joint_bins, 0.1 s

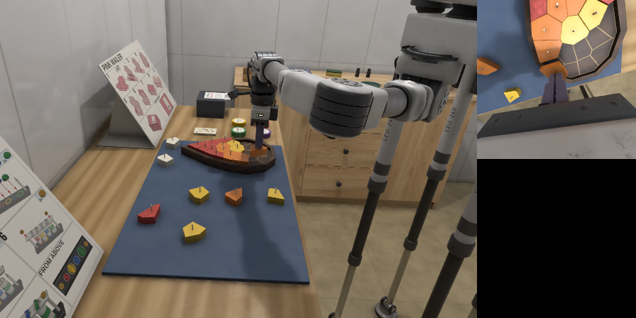R joints -26 97 88 128 82 87 109, 536 -236 94, -1 0 -100, -51 -86 1, 2. Torso joints 644. Base. Camera 968 584 531, -36 -80 -47, -92 39 5

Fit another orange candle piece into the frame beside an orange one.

128 128 129 128 129 128 128 1 128 128 128 128
